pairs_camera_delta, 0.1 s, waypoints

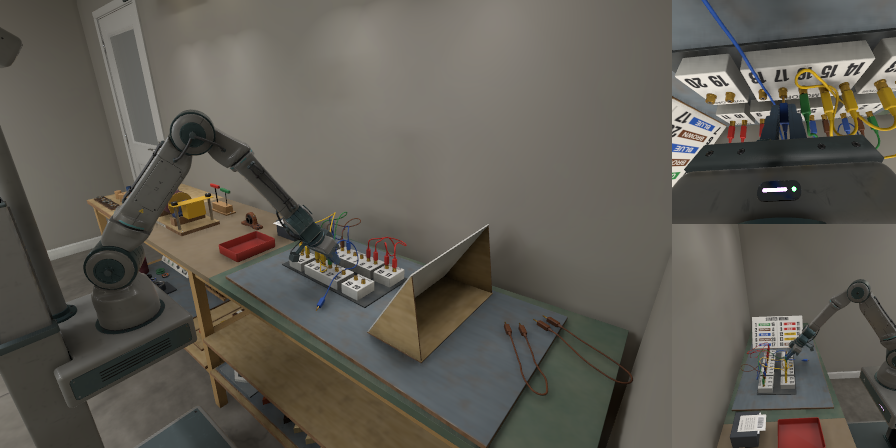R -5 116 1170, 46 58 67, -70 -23 68, 12. Base. Camera 629, -4 -93 -36

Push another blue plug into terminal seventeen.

position x=+0 y=+4 z=+1 rotation rx=+0.0 ry=-0.1 rz=+0.1 grip=-12 | base forward=+0 left=+0 turn_left=+0.0
